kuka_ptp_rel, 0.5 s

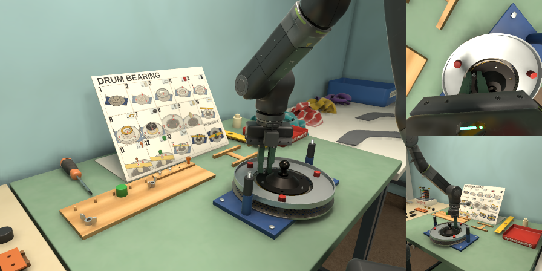R joints 43 37 97 0 46 -147, 339 -352 905, 0 0 -100, -97 -25 0, 12. Torso joints 464. Base. Camera 320 348 1239, 24 -91 -34, -96 -27 2

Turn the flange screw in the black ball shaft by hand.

PTP_REL {A1 0.09, A2 0.08, A3 -0.16, A4 0.04, A5 0.29, A6 -14.01}
GRIP(0.1)
